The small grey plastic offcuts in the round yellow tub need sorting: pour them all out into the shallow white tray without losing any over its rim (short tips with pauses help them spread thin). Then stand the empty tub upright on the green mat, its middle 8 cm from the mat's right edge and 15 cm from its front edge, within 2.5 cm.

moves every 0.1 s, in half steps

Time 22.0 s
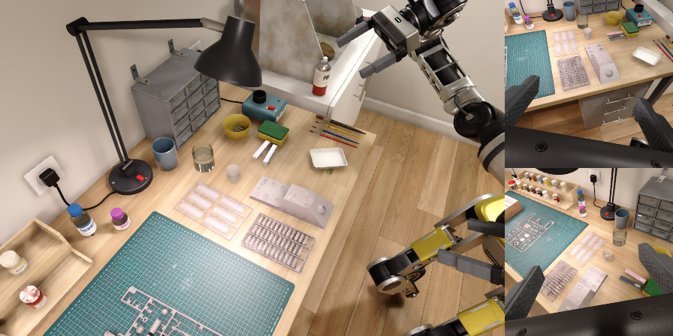C550 R554602414415550481475495597110e624624472 L585627316439550561577521560110e633646229

hold
R498500501
R491502508497502499500
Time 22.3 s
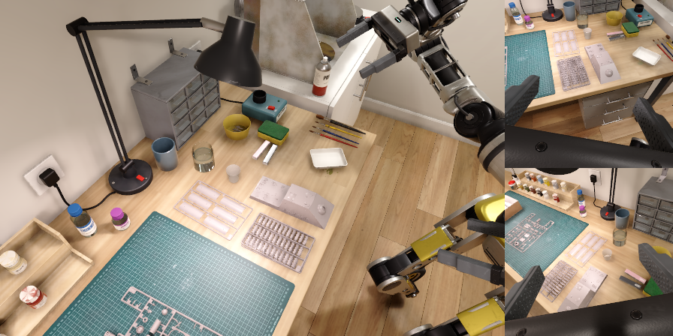C550 R554602414415550481475495597110e624624472 L585627316439550561577521560110e633646229

R479504519492508498500
R464508530486512496500
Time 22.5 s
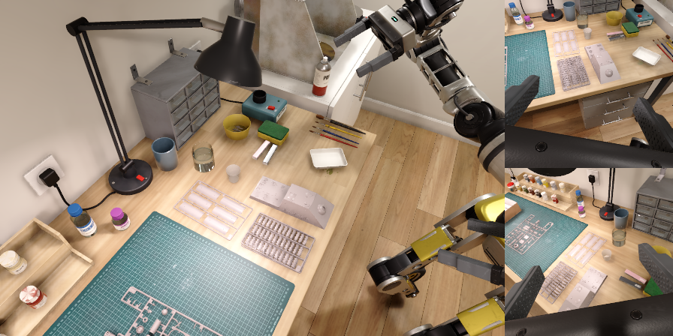C550 R553602415415550481477496597110e624625472 L585627316439550561577521560110e633646229

R450514542482516496500e489522501
R436524554479520496500e487528501
